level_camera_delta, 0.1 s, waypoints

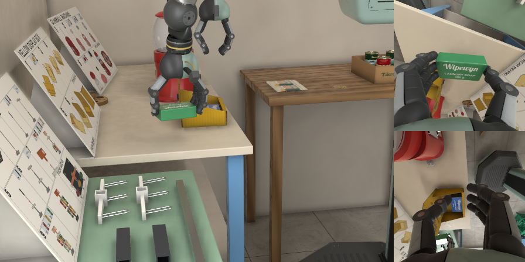R 43 282 1657, -3 100 -1, 100 3 8, 29, tips 0 -24 145, 23 23 146, 0 23 147, -23 23 146. L -60 360 1301, -8 98 21, -93 0 -37, 87, tips 0 56 145, 23 -49 147, 0 -49 147, -23 -49 147. Base. Camera 460, -1 31 95, 100 3 0

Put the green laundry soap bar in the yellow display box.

R500500500500500500501t500500500i500500500m500500499r500500500 L543480544500439500485t500486500i500507500m500508500r500507500 B500500500
